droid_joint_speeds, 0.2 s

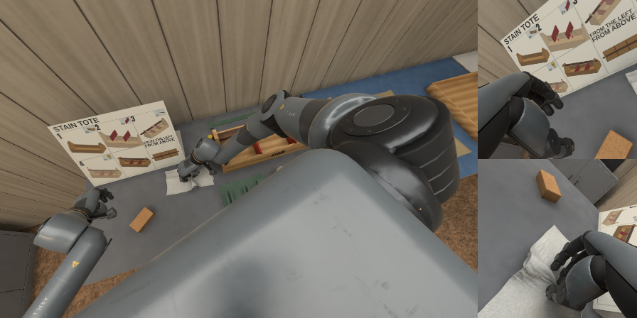R joints 46 27 -108 54 0 11 56, 481 -43 17, 4 -1 -100, 30 96 0, 13, tips 17 34 123, 26 73 125, 6 53 125, -13 40 67. L joints -1 56 -43 116 6 -49 59, 465 233 197, 0 -1 -100, -100 7 0, 46, tips 17 -16 123, 26 -78 125, 6 -78 124, -13 -40 66. Torso joints 914. Base. Head -36 64. Camera 99 -35 848, 36 -26 -90, -58 -81 0

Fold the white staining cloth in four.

[0.04, 0.06, -0.01, 0.12, -0.02, -0.05, 0.03, 0.93, 0.000, 0.006, -0.001, 0.000, 0.000, 0.000, 0.000, -0.013, -0.001, 0.000, 0.000, 0.000, -0.01, 0.00, 0.00, 0.01, -0.01, 0.00, 0.00, 0.52, 0.000, 0.000, 0.000, 0.000, 0.000, 0.000, 0.000, 0.000, 0.000, 0.000, 0.000, 0.000, 0.000, 0.000, 0.000, 0.00, 0.00, 0.00]
